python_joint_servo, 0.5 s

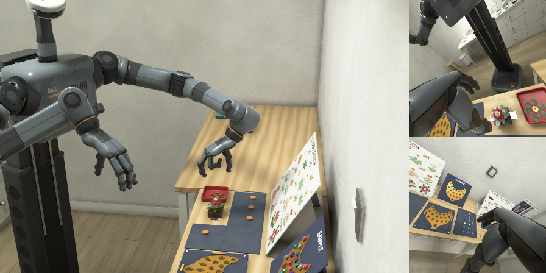R joints 30 67 -17 131 54 -90 52, 540 -239 356, 0 0 -100, 100 0 0, 96, tips 17 -13 122, 29 106 123, 6 107 125, -18 107 121. L joints 54 53 -49 75 109 -100 -103, 551 249 171, 0 1 -100, 70 71 0, 72, tips 17 -2 123, 28 -91 125, 6 -91 125, -13 -40 66. Torso joints 739. Base. Camera 1413 -1120 967, -51 77 -38, 84 55 -2
right.servo_j([0.530, 1.165, -0.302, 2.287, 0.938, -1.568, 0.910])
right.gripper.move(0.096)
right.move_thumb(0.017, -0.013, 0.122)
right.move_index(0.029, 0.106, 0.123)
right.move_middle(0.006, 0.107, 0.125)
right.move_ring(-0.018, 0.107, 0.121)
left.servo_j([0.947, 0.922, -0.859, 1.317, 1.897, -1.751, -1.794])
left.gripper.move(0.072)
left.move_thumb(0.017, -0.002, 0.123)
left.move_index(0.028, -0.091, 0.125)
left.move_middle(0.006, -0.091, 0.125)
left.move_ring(-0.013, -0.040, 0.066)
torso.move(0.739)
base.move(0.000, 0.000, 0.000)

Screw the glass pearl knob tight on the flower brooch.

right.servo_j([0.528, 1.166, -0.301, 2.288, 0.937, -1.567, 0.909])
left.servo_j([0.643, 1.284, -0.739, 1.799, 1.887, -1.078, -0.951])
left.move_index(0.027, -0.091, 0.125)
